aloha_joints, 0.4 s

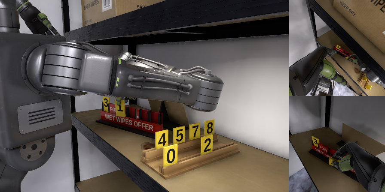R joints 75 40 -73 131 46 -75 92, 424 -12 127, 3 44 -90, 99 9 8, 0, tips 15 37 124, 24 52 125, 5 52 125, -10 42 56, -22 42 51. L joints 136 68 -66 133 121 -93 136, 271 155 384, 15 -76 -63, -75 -50 43, 96, tips 15 12 123, 21 -106 124, 4 -106 125, -13 -107 122, -28 -104 102. Torso joints 463. Base. Camera -258 -628 318, 79 58 -18, 59 -81 -1
[2.368, 1.186, -1.156, 2.318, 2.113, -1.630, 2.378, 1.00, 0.015, 0.012, 0.123, 0.021, -0.106, 0.124, 0.004, -0.106, 0.125, -0.013, -0.107, 0.122, -0.028, -0.104, 0.102, 1.302, 0.690, -1.271, 2.281, 0.807, -1.312, 1.603, 0.00, 0.015, 0.037, 0.124, 0.024, 0.052, 0.125, 0.005, 0.052, 0.125, -0.010, 0.042, 0.056, -0.022, 0.042, 0.051, 0.463, 0.000, 0.000, 0.000]

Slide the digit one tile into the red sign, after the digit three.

[2.369, 1.184, -1.156, 2.318, 2.114, -1.630, 2.380, 1.00, 0.015, 0.012, 0.123, 0.021, -0.106, 0.124, 0.004, -0.106, 0.125, -0.013, -0.107, 0.122, -0.028, -0.104, 0.102, 1.392, 0.493, -1.260, 2.145, 0.787, -1.477, 1.770, 0.00, 0.017, 0.056, 0.117, 0.021, 0.043, 0.122, 0.005, 0.042, 0.120, -0.010, 0.042, 0.057, -0.021, 0.042, 0.051, 0.463, 0.000, 0.000, 0.000]
